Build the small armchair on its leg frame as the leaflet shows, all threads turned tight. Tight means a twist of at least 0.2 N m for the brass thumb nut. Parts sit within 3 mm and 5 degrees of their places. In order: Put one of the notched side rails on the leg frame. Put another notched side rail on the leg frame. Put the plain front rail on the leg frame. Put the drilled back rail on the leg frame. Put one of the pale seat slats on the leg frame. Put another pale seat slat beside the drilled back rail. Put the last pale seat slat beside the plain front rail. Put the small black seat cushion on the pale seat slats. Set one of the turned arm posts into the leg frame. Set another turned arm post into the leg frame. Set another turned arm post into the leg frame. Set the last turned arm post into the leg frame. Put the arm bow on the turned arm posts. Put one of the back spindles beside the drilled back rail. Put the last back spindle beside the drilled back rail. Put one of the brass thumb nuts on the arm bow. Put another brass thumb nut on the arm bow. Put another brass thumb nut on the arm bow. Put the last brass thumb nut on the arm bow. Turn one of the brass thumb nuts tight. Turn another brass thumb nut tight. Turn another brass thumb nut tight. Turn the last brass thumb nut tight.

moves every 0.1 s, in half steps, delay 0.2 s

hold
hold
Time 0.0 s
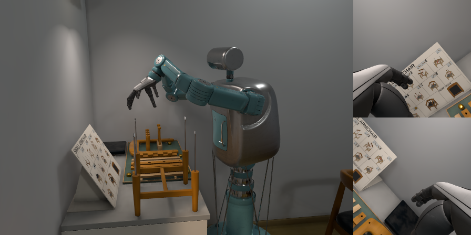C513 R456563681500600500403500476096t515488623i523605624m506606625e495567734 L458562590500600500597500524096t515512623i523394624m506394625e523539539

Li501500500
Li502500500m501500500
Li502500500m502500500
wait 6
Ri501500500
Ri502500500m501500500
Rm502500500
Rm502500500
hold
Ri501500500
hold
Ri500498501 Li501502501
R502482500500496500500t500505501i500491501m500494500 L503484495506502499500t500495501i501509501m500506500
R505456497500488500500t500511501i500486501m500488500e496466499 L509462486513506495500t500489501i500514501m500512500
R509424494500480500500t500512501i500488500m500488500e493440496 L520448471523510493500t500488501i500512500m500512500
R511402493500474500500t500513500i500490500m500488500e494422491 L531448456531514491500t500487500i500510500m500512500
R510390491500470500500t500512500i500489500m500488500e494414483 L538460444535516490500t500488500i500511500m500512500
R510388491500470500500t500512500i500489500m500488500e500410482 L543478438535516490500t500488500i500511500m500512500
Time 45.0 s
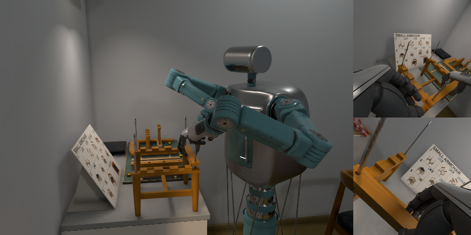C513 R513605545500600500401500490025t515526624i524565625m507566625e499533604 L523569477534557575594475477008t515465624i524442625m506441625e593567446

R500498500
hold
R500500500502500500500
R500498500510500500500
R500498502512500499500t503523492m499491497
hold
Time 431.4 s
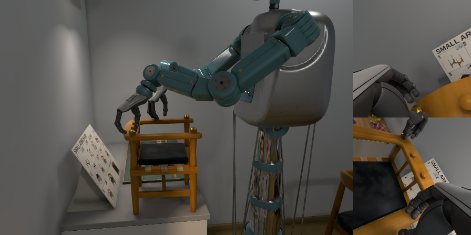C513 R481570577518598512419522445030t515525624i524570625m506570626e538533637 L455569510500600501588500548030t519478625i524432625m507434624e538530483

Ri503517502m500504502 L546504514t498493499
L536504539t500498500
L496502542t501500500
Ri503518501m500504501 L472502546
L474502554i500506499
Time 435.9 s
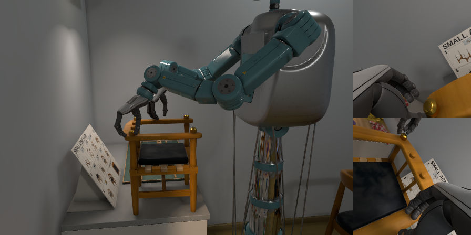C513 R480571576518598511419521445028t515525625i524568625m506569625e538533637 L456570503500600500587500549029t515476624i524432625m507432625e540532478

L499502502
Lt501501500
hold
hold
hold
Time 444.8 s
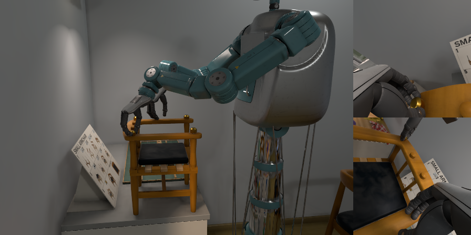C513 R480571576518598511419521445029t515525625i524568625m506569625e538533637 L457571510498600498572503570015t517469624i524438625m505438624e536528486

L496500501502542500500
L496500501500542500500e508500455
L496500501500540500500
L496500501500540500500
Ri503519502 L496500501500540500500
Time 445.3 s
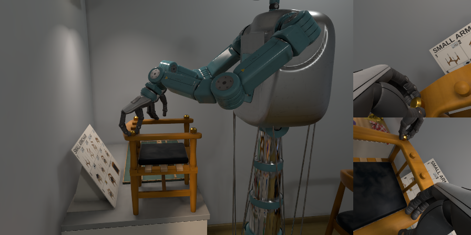C513 R480571576518598511419521445028t515525625i524568625m506569625e538533637 L457571510497600499592503539015t517469624i524438625m505439624e539530475

L496500501500542500500
L496500501502542500500t498474489m501512495
L496500501502540500500
L496500501500538500500
L496500501500530500500
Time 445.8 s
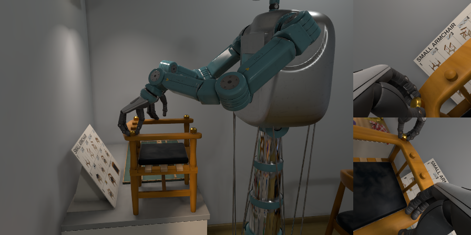C513 R480571576518598511419521445028t515525625i524568625m506569625e538533637 L457571510497600500600503504015t517469624i524438625m505439624e541529467

L496500501502520500500t497474490
L496500501501514498500
L496500501500514498500
L499500502500514500500
L499500502500514500500t496473489m500511495
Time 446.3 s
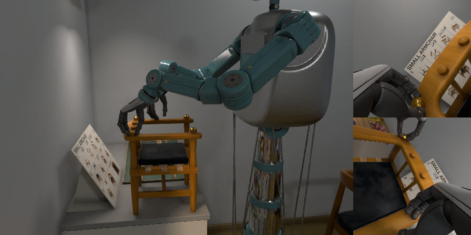C513 R480571576518598511419521445028t515525625i524568625m506569625e538533637 L457571510497600501598503480016t518469624i524438625m506439625e542528463

L498500500502514500500
L496500501501516498500
Ri503520502 L496500501500516498500t495474489
L498500500500514500500
L498500500500514500500
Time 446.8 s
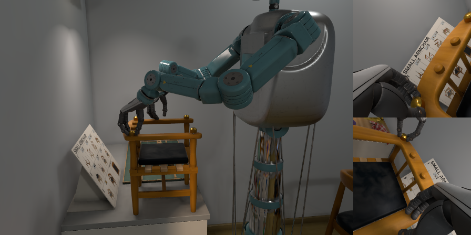C513 R480571576518598511419521445028t515525625i524568625m506569625e538533637 L457571510497600501595503469015t518469624i524438625m505439625e542527461

L498500500502514500500
L496500501501516498500
L496500501500516498500t494474489
L499498502500514500500
L498498500500514500500
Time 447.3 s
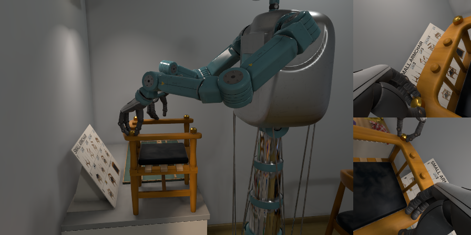C513 R480571576518598511419521445028t515525625i524568625m506569625e538533637 L457571510497600502590503458015t518469624i524438625m505439625e541526460

L498500500501516498500
L496500501500516498500
L496500501500514500500t494475490
L498500500500514500500
L498500500501514498500
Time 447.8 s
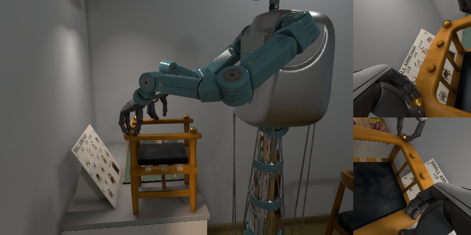C513 R480571576518598511419521445029t515525625i524568625m506569625e538533637 L457571510497600502584503447015t516469624i524438625m505438625e540524460

L496498501500514498500
L498500500500516498500
L498500500500518500500
L498500500500526500500
L498500500500532498500t493474489
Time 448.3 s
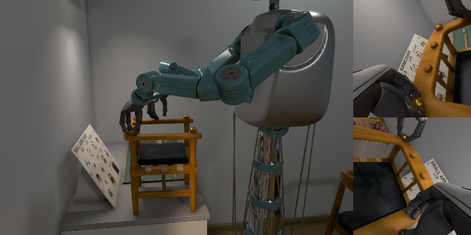C513 R480571576518598511419521445028t515525625i524568625m506569625e538533637 L457571510497600502578503438016t516469624i524438625m505438625e540523460

L498498500500530498500
L498498500501522498500
L498500500501516498500
L498500500500514500500
L498500500500516500500
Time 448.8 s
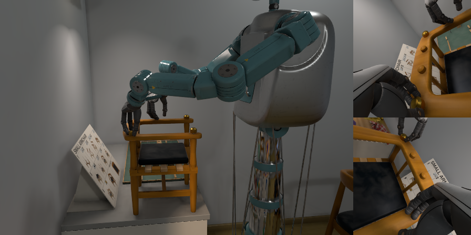C513 R480571576518598511419521445028t515525625i524568625m506569625e538533637 L457571510498600503562503422016t515469624i524437625m505438625e537521463

L496502501500496498500
hold
L498502500500496500500
Ri504520502
hold
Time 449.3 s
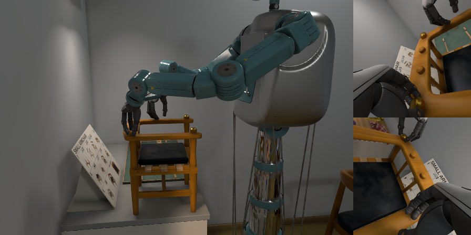C513 R480570576518598511419521445029t515525625i524569625m506569625e538533637 L457571510498600503560503420016t514469624i524437625m505438625e537521464

Lt497484495i498510497m500507497
Lt499497500i500502500m500501500
Lt500501500i500499500m500499500
Lt500501500i500498500m500498500
Ri503520501 Lt500501499i500498499m500498499
Lt499502500i500498500m500497500
Lt500505500i500495500m500494500
Li499496500m501494500
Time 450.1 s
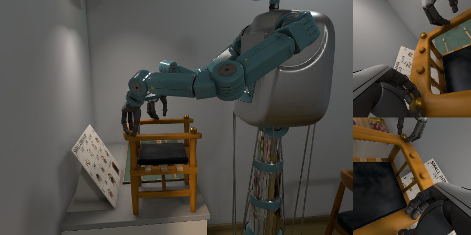C513 R480570576518598511419521445029t515525625i524569626m506569625e538533637 L457571510498600503560503420021t514471624i525435625m505436625e537521463

Ri503520502 Lt501503500m501497500
L496502499
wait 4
Ri503519502 L496492501
L496466501
L500436500500498500500t501499500
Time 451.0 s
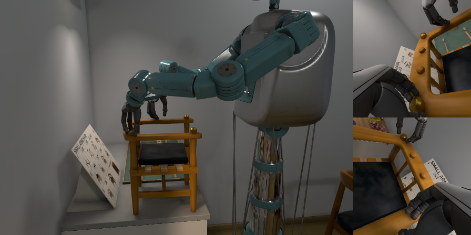C513 R480570576518598511419521445029t515525625i524569625m506569625e538533637 L457571510498600503560503420030t515476624i524430625m506430625e537521464

L515412501500494500500t501494499i500503499m500502499
L537412501500486498500t500499500i500501500m500499500
L569434504500476498500t500493499i500503500m500503500
L594458505500468498500t501488497i499506499m500506499
L606476506499464496500t500503501i500499501m500500501
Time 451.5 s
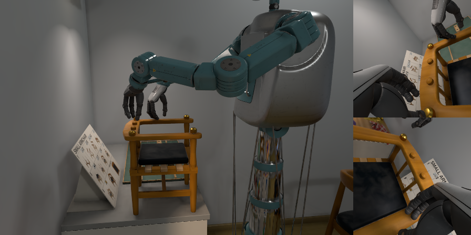C513 R480570576518598511419521445028t515525625i524568626m506569625e538533637 L461554510498600502564503423026t515472624i524432625m506431624e538517456

L609484507501462496500i500497501m500498501
L607496508501462496500
L602506507499462496500
L594520507499462496500
L586536506499460496500
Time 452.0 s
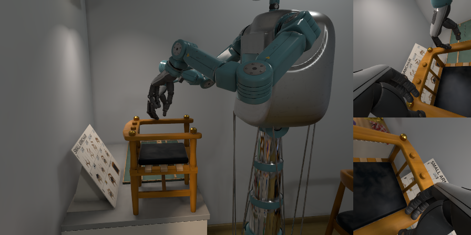C513 R480570576518598511419521445029t515525625i524568626m506569625e538533637 L489547511498600501585502447027t515474624i524432626m506432625e551521442

L575556505499460496500
L561566504500464498500
Ri503519501 L542566504500470498500e529536512
L526554504500480498500
L509530502500490498500
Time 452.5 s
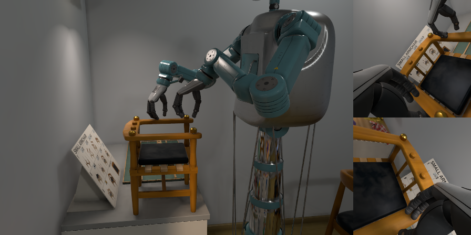C513 R480570576518598511419521445029t515525625i524568626m506569625e538533637 L511557512499600500598501479028t515475625i524431626m506432625e561530442

hold
L496502499
hold
hold
hold
L492514485
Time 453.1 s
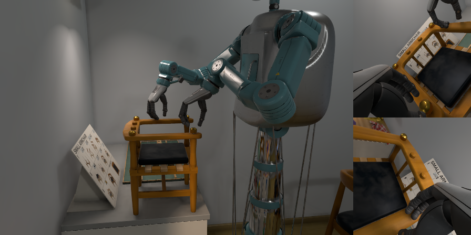C513 R480571576518598511419521445029t515525625i524569625m506569625e538533637 L515564513500600500599500489028t515475625i524431626m506432625e564534443

Ri502519502 L491526471498500499500
L492528473
L496524484500500500500
L510516491
L520508499
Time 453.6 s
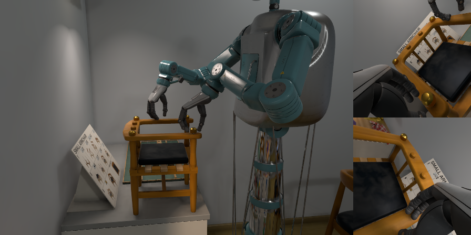C513 R480571576518598511419521445029t515525625i523569625m506569625e538533637 L514569508501600499599499489028t515475625i524431626m506432625e567532440

Ri503518503 L513504520
L499502541
L500502553
L509500553i501504499
Ri504520502 L518500543i501506499
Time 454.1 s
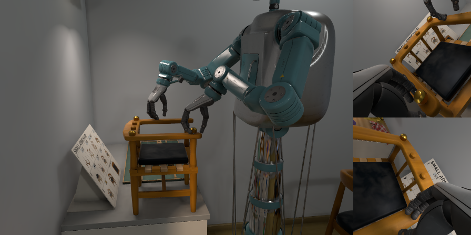C513 R480570576518598511419521445028t515525625i523567626m506569625e538533637 L516570512500600500599500489030t515475625i523427626m506432625e569535441

Ri504520501 L518502533i500502499
Ri504520501 L481502508m501508498
Ri503520501 L440502481i500499500m500508498e479480491
L444502462
L473500455m499500500
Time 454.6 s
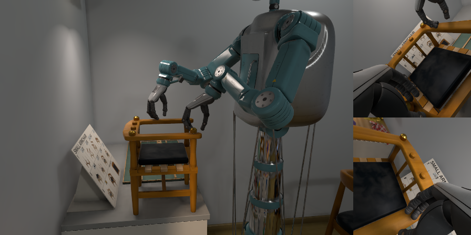C513 R480570576518598511419521445029t515525625i524569626m506569625e538533637 L516570519500600500599500489028t515475625i524432625m507431625e565539449

L479500454t496496499m500498500
L474502459t494492498
L510502473t496491498
L553502488t499496499
L547502516t501500500
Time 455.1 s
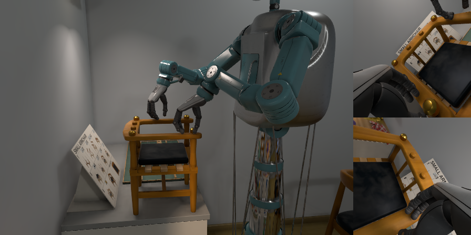C513 R480570576518598511419521445029t515525625i524568625m506569625e538533637 L509570508500600500599500489029t514475624i524432625m506432625e566533442

L515502539t501501501
L500502551
L508502552i500505499
L518502543i500506499
L518502535i500502500m500505499e489512525
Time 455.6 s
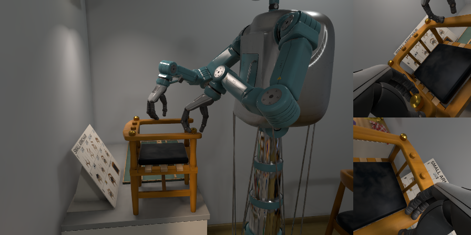C513 R480571576518598511419521445028t515525625i524568625m506569625e538533637 L517570514500600499599500489030t515474624i524429626m506429625e568537444

L480502509m500508499e483496508
L440502481i500499500m500509498e479482491
L446502461m500504499e494476475
L473500455m500499500
L477500454
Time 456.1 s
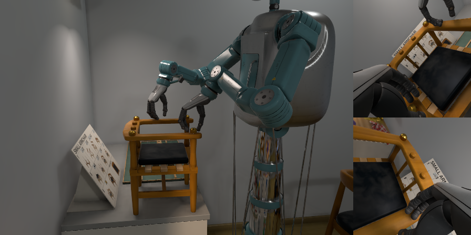C513 R480570576518598511419521445029t515525625i524569625m506569625e538533637 L513571517500600500599500489028t516476625i524432625m507433625e564538448

Ri502519501 L474502459t495493498
Ri502518501 L510502473t497492498
L553502490t499496499
L547500516t501500500
L514502540
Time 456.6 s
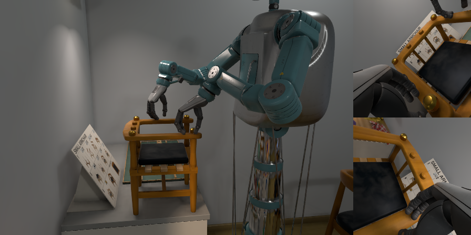C513 R480571576518598511419521445028t515525625i524568625m506568625e538533637 L513571508500600500599500489027t514474624i524432625m507432625e568533440

Ri503518502 L500502551
L509502553
L518502543i500506500
Ri503519503 L518502535i500502500m500505499
L480502509m500508498
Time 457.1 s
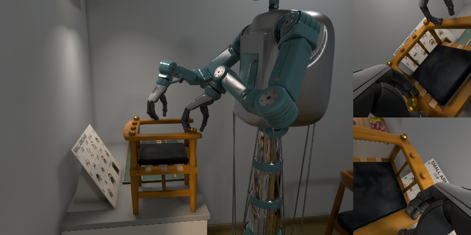C513 R480571576518598511419521445028t515525624i524568625m506568625e538533637 L517570517500600500599500489031t515474624i524431625m506426627e567538446

L440502481i500499500m500508498e479480491
L444502462
L473502455m499500500
L479502454t496497500m500498501
L474502459t493493500
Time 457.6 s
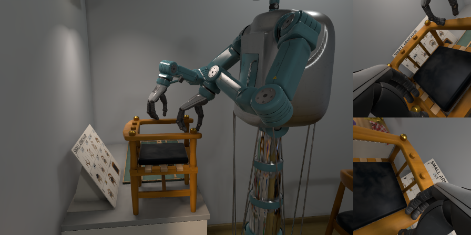C513 R480570576518598511419521445029t515525624i524568626m506569625e538533637 L512571515501600500599499488031t520479625i524432625m507434625e564537447

L508500473t495491499m500499500
L551502488t499496500
L547502516t501500500
L515502539
Ri504519501 L502502551
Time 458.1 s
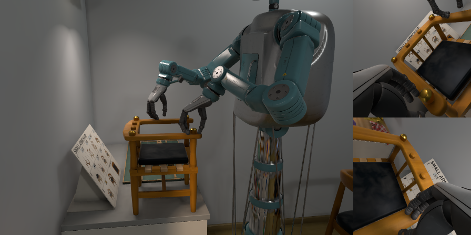C513 R480570576518598511419521445028t515525624i524568626m506569625e538533637 L516571508500600500599500489027t514473624i524432626m506432625e570533439

L508502552i500505499
L518502543i500506499e483518533
L518502535i500502500
Ri503520501 L480502509m501508498
Ri503520501 L440502481i500499500m500509498
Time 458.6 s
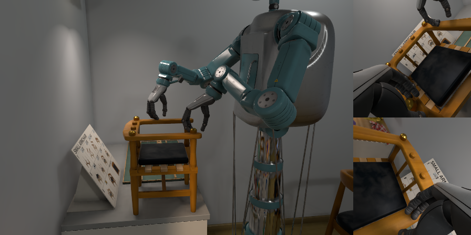C513 R480571576518598511419521445028t515525624i524568625m506569625e538533637 L519571519500600500599500489031t515474625i524432625m506425627e567539447

L444502462
L473502457m499500500
L477500454m500498500
Ri502518502 L474500459t494493499
Ri502517502 L510500471t496491498
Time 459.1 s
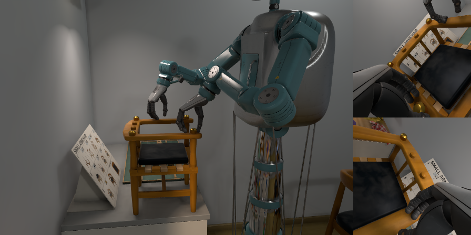C513 R480571576518598511419521445029t515525624i524570625m506569625e538533637 L512571513501600500599499489034t519481626i524432625m506433625e565536445

L553504488t499496499
L547502516t501500500
R505528505 L515502539e484518528
L500502553
Ri503518503 L509502553i500505499
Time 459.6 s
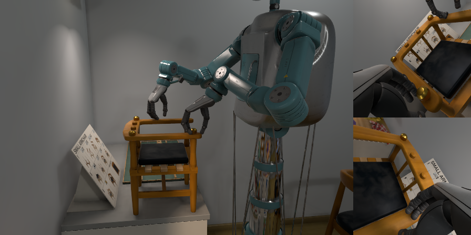C513 R480571576518598511419521445029t515525624i523569625m506569625e538533637 L517571509500600499599500490029t514474624i523429626m506432625e571535440

L518500543i500506499
L518502535i500502500m500505499
Ri503519502 L480502509m500508499
R505532505 L440502481i500499500m500508499
L443502460m500505499
